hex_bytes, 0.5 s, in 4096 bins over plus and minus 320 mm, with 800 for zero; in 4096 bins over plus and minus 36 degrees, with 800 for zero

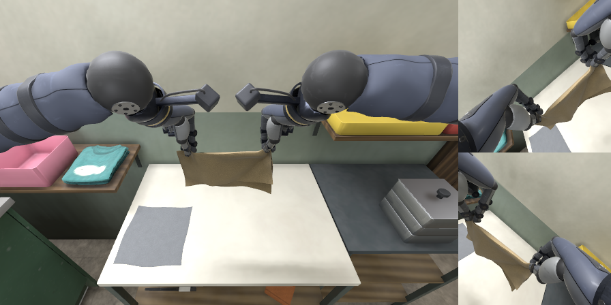R 86 285 355, -5 100 3, -16 -4 99, 0, tips 16 48 122, 18 59 126, 3 46 121, -10 43 56, -22 42 51. L -90 285 354, 5 100 4, -15 5 -99, 0, tips 14 -40 125, 24 -49 125, 6 -52 126, -10 -43 56, -22 -42 51. Base. Head 0 40. Camera 722, 0 64 77, 100 0 0

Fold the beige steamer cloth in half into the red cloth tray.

800800800800800800FFF800800800800800800800800800800800800800800800800800800800800800FFF800800800800800800800800800800800800800800800800800794800800
